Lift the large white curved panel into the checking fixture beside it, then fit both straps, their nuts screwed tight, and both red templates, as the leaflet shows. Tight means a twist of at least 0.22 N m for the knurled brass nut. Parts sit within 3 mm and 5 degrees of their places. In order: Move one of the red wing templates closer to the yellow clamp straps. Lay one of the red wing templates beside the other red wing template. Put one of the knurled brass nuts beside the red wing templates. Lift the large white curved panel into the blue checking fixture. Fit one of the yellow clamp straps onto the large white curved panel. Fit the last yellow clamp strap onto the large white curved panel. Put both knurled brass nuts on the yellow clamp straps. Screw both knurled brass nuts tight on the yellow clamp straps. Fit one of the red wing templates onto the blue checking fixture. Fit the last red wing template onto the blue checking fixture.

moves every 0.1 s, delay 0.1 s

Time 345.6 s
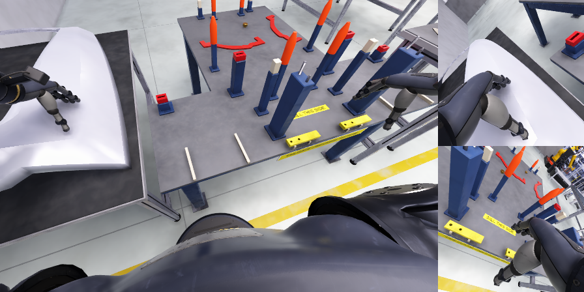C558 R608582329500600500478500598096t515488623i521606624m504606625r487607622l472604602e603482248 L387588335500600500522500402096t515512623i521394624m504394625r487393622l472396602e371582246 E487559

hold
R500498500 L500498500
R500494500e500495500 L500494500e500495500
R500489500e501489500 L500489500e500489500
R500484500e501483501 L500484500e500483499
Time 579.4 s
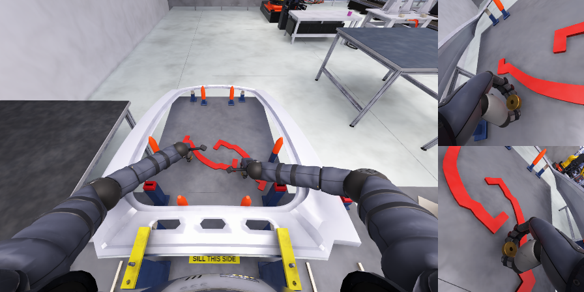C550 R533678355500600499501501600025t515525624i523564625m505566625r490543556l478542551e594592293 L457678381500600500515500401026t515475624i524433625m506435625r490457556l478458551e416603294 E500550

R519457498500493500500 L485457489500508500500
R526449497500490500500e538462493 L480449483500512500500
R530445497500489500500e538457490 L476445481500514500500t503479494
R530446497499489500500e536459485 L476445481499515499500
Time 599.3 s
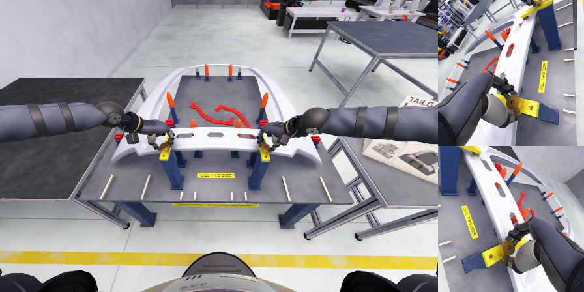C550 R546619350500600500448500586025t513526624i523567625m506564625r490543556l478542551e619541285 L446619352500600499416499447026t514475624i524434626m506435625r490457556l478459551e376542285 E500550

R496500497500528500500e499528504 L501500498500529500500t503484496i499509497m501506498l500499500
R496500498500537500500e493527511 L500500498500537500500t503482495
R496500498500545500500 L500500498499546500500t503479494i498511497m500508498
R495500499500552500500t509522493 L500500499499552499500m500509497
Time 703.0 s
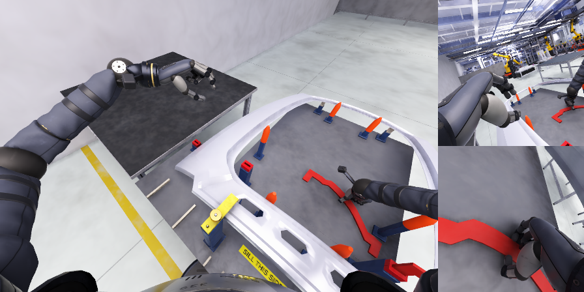C550 R652687322488599496594512533020t517521608i517567608m506545563r490542557l478541552e627573266 L490564357572570495434565463030t515476624i524431625m506430625r490460566l479461560e390571296 E500550

R499486500t501522489e505491494
R499489500
hold
hold
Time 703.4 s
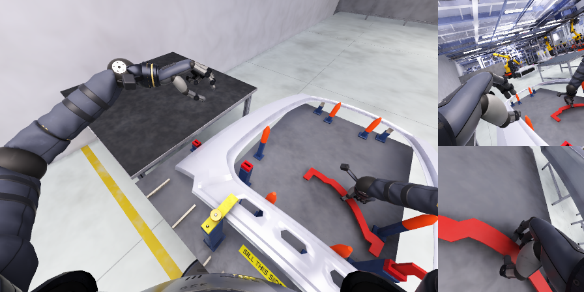C550 R652683322489599496594512533020t518521609i517566608m506545562r490543556l478542551e629571264 L490564357572569495434565463030t515476624i524431625m506430625r490460566l479461560e390571296 E500550

R500499499
hold
Rt500523488
hold
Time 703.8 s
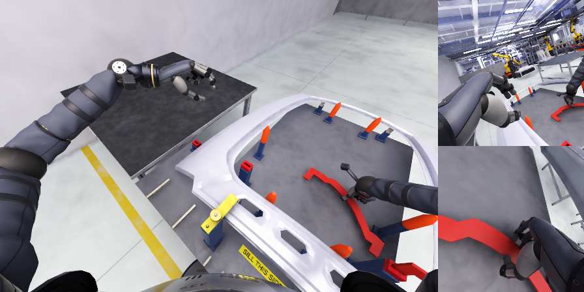C550 R652683322489599496594512533020t518521609i517566608m506545562r490543556l478542551e629571264 L490564357572569495434565463030t515476624i524431625m506430625r490460566l479461560e390571296 E500550

R500498499
hold
hold
hold
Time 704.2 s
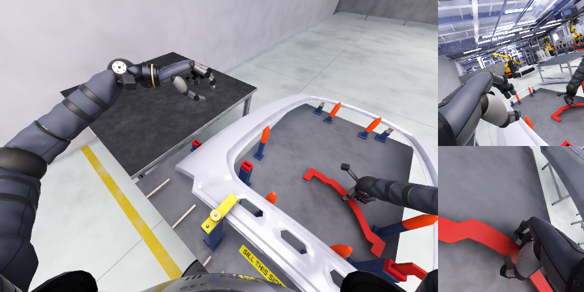C550 R652683322489599496594512533020t517521609i517566608m506545562r490543556l478542551e629570264 L490564357572569495434565463030t515476624i524431625m506430625r490460566l479461560e390571296 E500550

R494495503
R489492507
R487491509
R486490510
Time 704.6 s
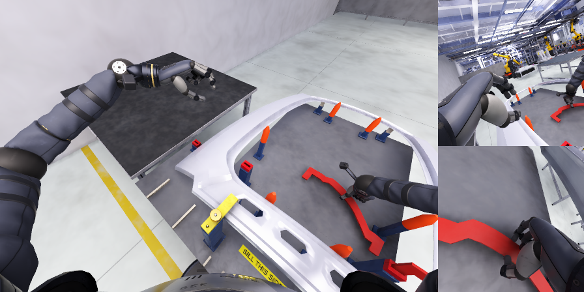C550 R649681324489599496594512533020t517521609i517566608m506545562r490543556l478542551e629570264 L490564357572570495434565463030t515476624i524431625m506430625r490460566l479461560e390571296 E500550

R485489510
R484487509
R484483508t500523487i504480489
R485479506
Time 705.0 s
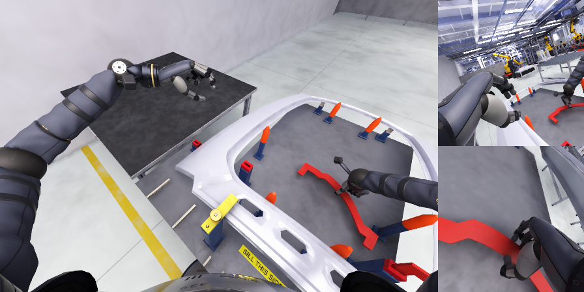C550 R643676328489599496594512533020t517521609i517566608m506545562r490543556l478542551e629568265 L490564357572570495434565463030t515476624i524431625m506430625r490460566l479461560e390571296 E500550

R483474505
R482470506
R481469506
R481469506
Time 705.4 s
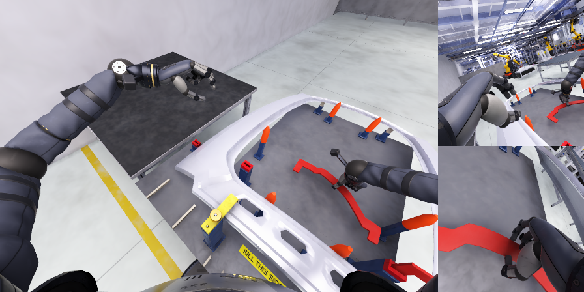C550 R635665331489599496594512533019t516522609i520567608m506545562r490543556l478542551e631563262 L490564357572569495434565463030t515476624i524431625m506430625r490460566l479461560e390571296 E500550

R480468506
R480467506e502489499
R481467505500497501500e502488499
R482465504500494501500
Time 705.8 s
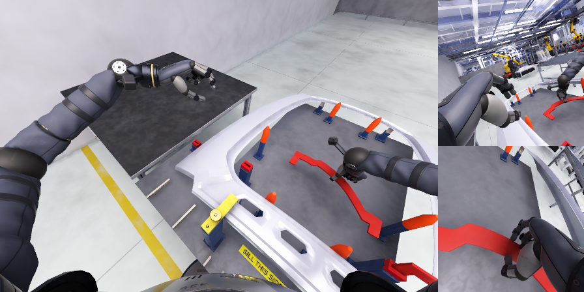C550 R627651334489599496594512533019t516522609i520567608m506545562r490543556l478542551e632558261 L490564357572569495434565463030t515476624i524431625m506430625r490460566l479461560e390571296 E500550

R482464503499491501500
R482463503499490500500
R482462504500489500500
R481461504500489501500
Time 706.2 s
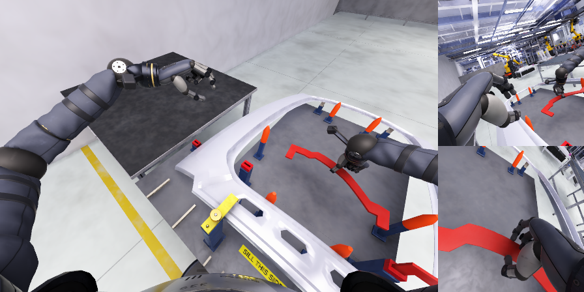C550 R619636335490599494588512545019t516522609i520567608m506545562r490543556l478542551e634555257 L490564357572569495434565463030t515476624i524431625m506430625r490460566l479461560e390571296 E500550

R481461503500489501500
R481461503500489500500t503522487i502480490
R481461503500489500500
R482464503499490501500
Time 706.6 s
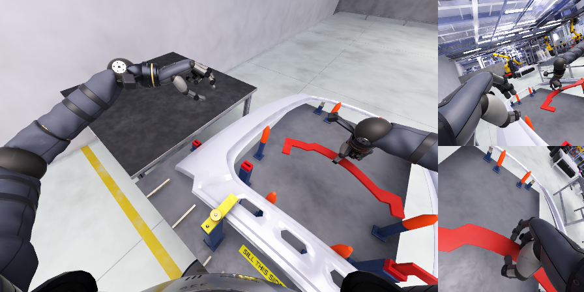C550 R611619337491599493579512560019t517522609i525567609m506545562r490543556l478542551e635552255 L490564357572569495434565463030t515476624i524431625m506430625r490460566l479461560e390571296 E500550

R489477502499494501500i494479488
hold
R500499500500500500500t509520488i493478487
hold
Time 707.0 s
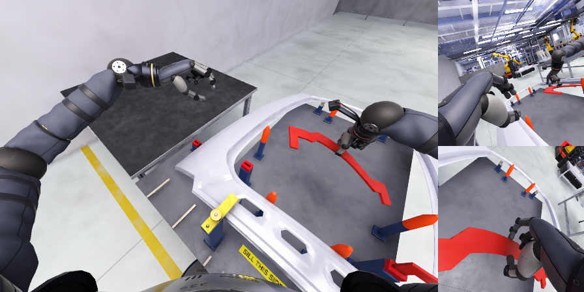C550 R607611338491599492575512565018t516524609i521568610m506545562r490543556l478542551e635551256 L491564357572569495434566463030t515476624i524431625m506430625r490460566l479461560e390571296 E500550

Rt501516492i501482489
R499501499t501511498i501491498
Rt499494506i498504507m500499512r500497510l501497509
R500501500t499496504i499501505
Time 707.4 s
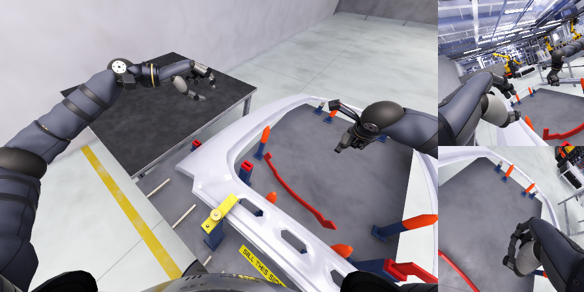C550 R607611338491599492575512565000t519539603i520551603m506545563r490543556l478542551e635551256 L491564357572569495434566463030t515476624i524431625m506430625r490460566l479461560e390571296 E500550

Rt499498503i500500504
Rt499502501i500499501
Rt500504500
Rt500505500
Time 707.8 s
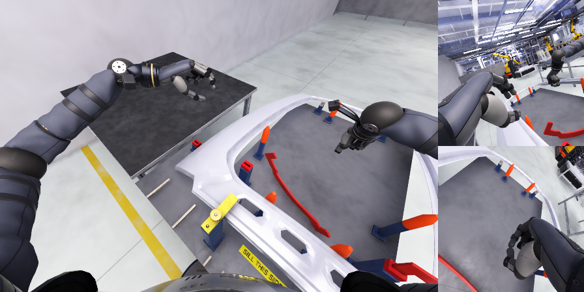C550 R607611338491599492575512565000t518537607i520551608m506544574r490540566l479539560e635551256 L490564357572569495434565463030t515476624i524431625m506430625r490460566l479461560e390571296 E500550

Rt500505500
Rt500505500
Rt501508495i502492495m500500498r500500499l500500499
Rt502515489i503484489m500500497r500500497l501500497
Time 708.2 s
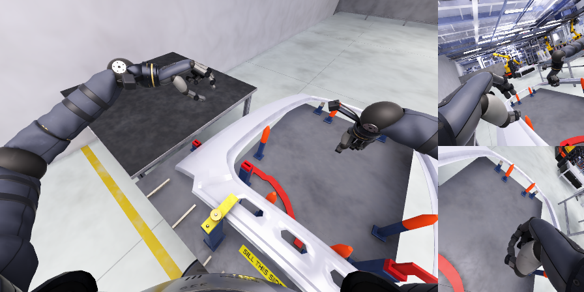C550 R607611338491599492575512565000t517541607i519552608m506544574r490540566l479539560e635551256 L490564357572569495434566463030t515476624i524431625m506430625r490460566l479461560e390571296 E500550

Rt504520485i505480485m500500497
R500500500t503519485m500500498
R493514498500502499500t503517488i504484488m500500498r500500499
R481536495501506498500t502510493i502491494m500500501r500500501l500500501e496504516
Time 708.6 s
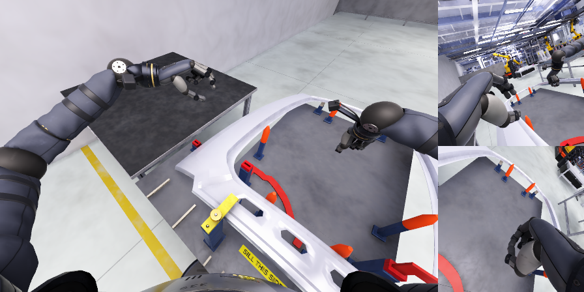C550 R607612338491599492575512565000t517541606i519551608m507544571r490540563l479539557e634551257 L491564357572569495434566463030t515476624i524431625m506430625r490460566l479461560e390571296 E500550

R473550493502508497500t500496499i499507499m500500502r500500502l500500502e490509527
R471553493502509497500t500491500i499511500e488515530
R471554492501509497500t500492501i499510501m500500502r500500502e484519534
R472554492502509497500t500489501i499510501l500500501
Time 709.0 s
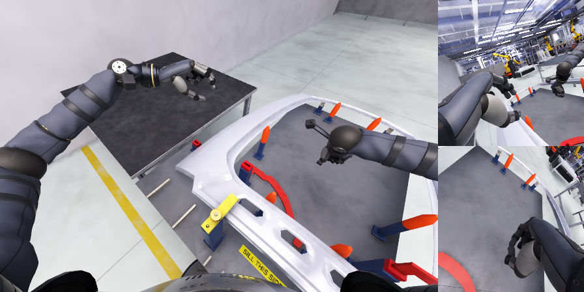C550 R596634335494600495583508556000t518536606i519558607m507544573r490540565l479539559e629557270 L491564357572569495434565463030t515476624i524431625m506430625r490460566l479461560e390571296 E500550

R472553492502510497500t500493501i499507500
R472553492502510497500t499492499i498509500
R473552492502509498500t499494500
R474551492502508498500t499490500i499510500e470532524
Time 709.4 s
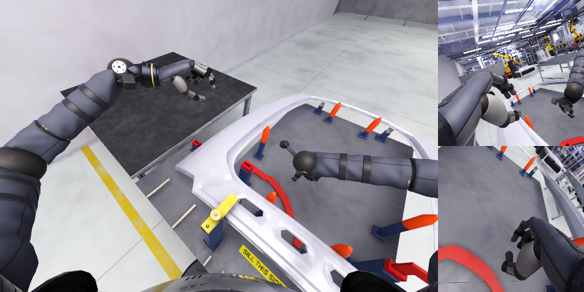C550 R584657332498600498590502543015t517526606i517568608m507544574r490540566l479539559e618572283 L491564357572570496434565463030t515476624i524431625m506430625r490460566l479461560e390571296 E500550

R481547494502506498500t499491501
R490543497501503499500
R497530499
R499513500
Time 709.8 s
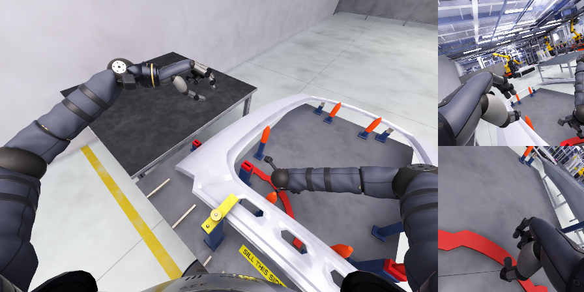C550 R577677330500600500593500537029t516517607i516577608m507544574r490540566l479539559e609583288 L491564357572569495434565463030t515476624i524431625m506430625r490460566l479461560e390571296 E500550

hold
hold
hold
hold
hold
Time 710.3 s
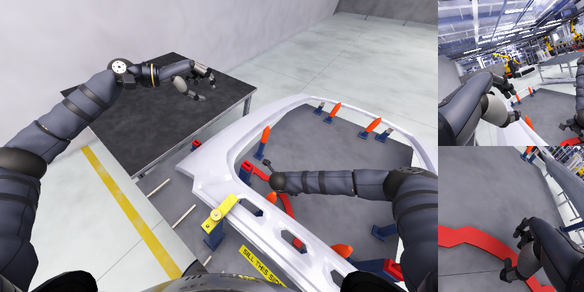C550 R577679330500600500593500537029t516516607i516577608m507544574r490540566l479539559e609583288 L490564357572569495434566463030t515476624i524431625m506430625r490460566l479461560e390571296 E500550

hold
hold
R500510501
R500520501
R500521500e491510502
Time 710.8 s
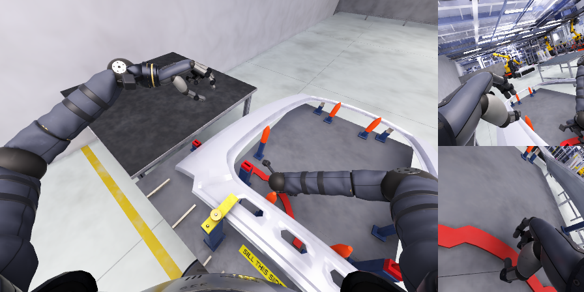C550 R577683331500600500593500537029t516516607i516577608m507544574r490540566l479539559e607586288 L491564357572569495434566463030t515476624i524431625m506430625r490460566l479461560e390571296 E500550

R500517500e492507503
R500514500
R500511499
R500506499
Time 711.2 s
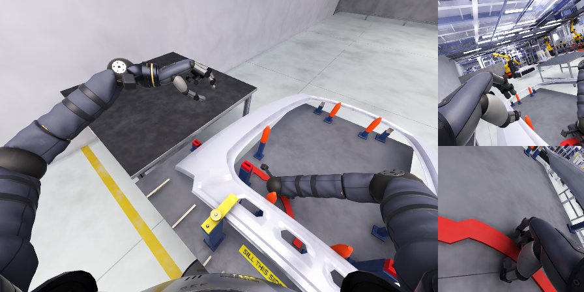C550 R577689330500600500593500537029t516516607i516577607m507544574r490540566l479539559e604588289 L491564357572569495434566463030t515476624i524431625m506430625r490460566l479461560e390571296 E500550

hold
hold
Rt501505499i500496500
Rt501506499i500495500
hold
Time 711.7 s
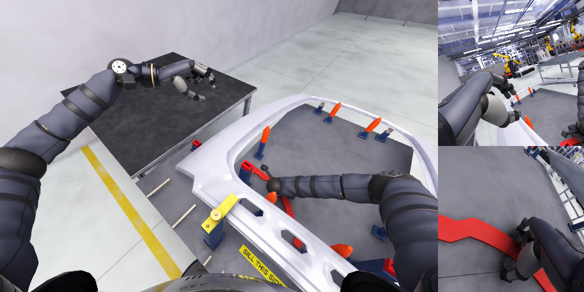C550 R577689331500600500593500537026t516519606i516575607m507544574r490540566l479539559e604589289 L491564357572569496434566463030t515476624i524431625m506430625r490460566l479461560e390571296 E500550

Ri501496501
Rt500497500i500496501
Ri501496501
Ri500496501
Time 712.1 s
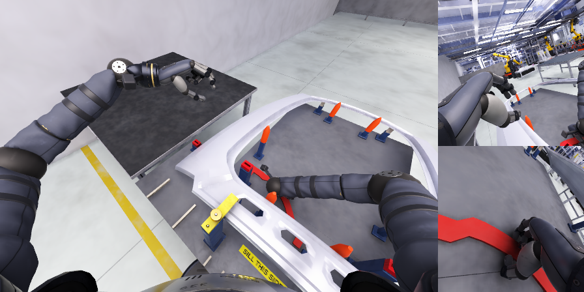C550 R577689331500600500593500537022t516520606i517570607m507544574r490540566l479539559e604589289 L491564357572569495434566463030t515476624i524431625m506430625r490460566l479461560e390571296 E500550

Rt500503500i500497500
Rt501512498i502490496m500500498r500501498l500501498
Rt502520495i503484492m500500497r500500497l501500497
Rt502520494i504482491m500500497l501500497
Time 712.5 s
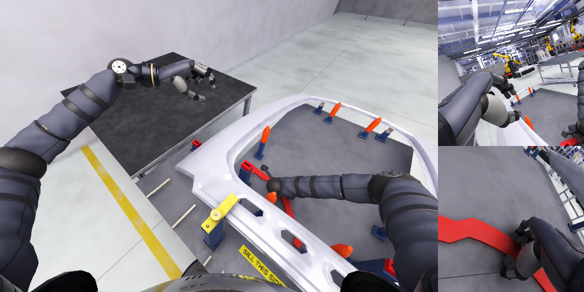C550 R577690331500600500593500537020t517522606i518568607m507544572r490541564l479539558e604589289 L491564357572569495434566463030t515476624i524431625m506430625r490460566l479461560e390571296 E500550

R500498500t502521493i504479490m500500497r500500497l501500497
R500494501t502522492m500500497r500500497
R500491501m500500497l500500498
R500488500t502522490m500500497r500500497l500500498
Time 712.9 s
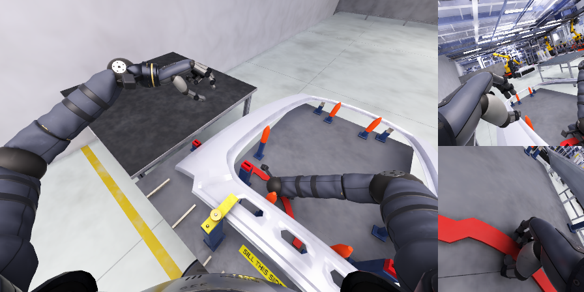C550 R577688330500600500593500537019t517522608i517567608m507544568r491540561l479539555e605588288 L490564357572569495434565463030t515476624i524431625m506430625r490460566l479461560e390571296 E500550

R499486500
R500484500m500500497r500501497l500501498
R500485500
R500488500
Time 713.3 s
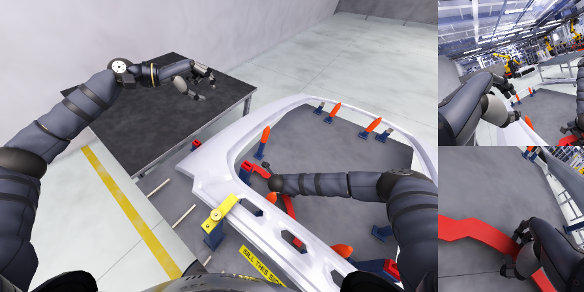C550 R577682330500600500593500537019t518522608i517567608m507544565r491541558l479540552e607585288 L490564357572569495434566463030t515476624i524431625m506430625r490460566l479461560e390571296 E500550

R500492500m500501498r499501499l500501499
hold
hold
Rr500501499l500501499
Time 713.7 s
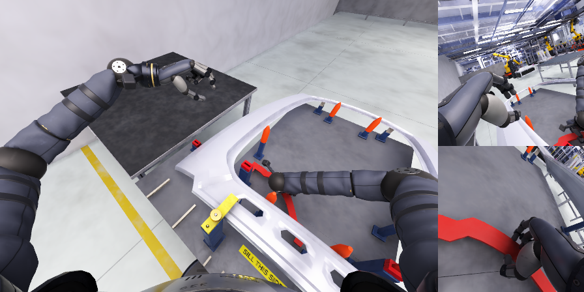C550 R577680330500600500593500537020t518522608i517568608m507545563r490542557l478541551e608584288 L491564357572569495434566463030t515476624i524431625m506430625r490460566l479461560e390571296 E500550

hold
hold
R500499499
R500500499
hold
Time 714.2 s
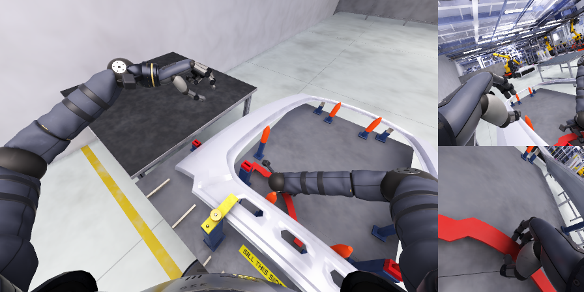C550 R577680330500600500593500537020t518522608i517568608m507545563r490542556l478542551e608584288 L490564357572569495434565463030t515476624i524431625m506430625r490460566l479461560e390571296 E500550

hold
hold
R508488502e507489499
R517479505e514482496
R521475507500500501500e517481493
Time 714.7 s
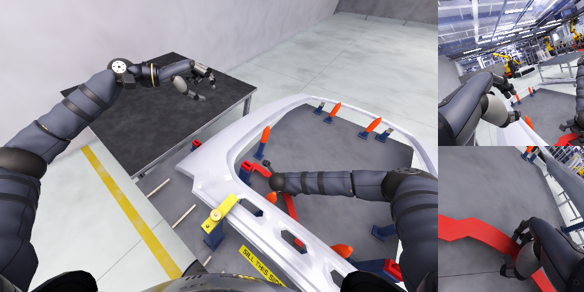C550 R579678331500600500593499537019t518522608i517568608m507545563r490542556l478542551e611581287 L491564357572569495434565463030t515476624i524431625m506430625r490460566l479461560e390571296 E500550

R520476506e517482491
R520475506e516482491
R520475506
R520474506
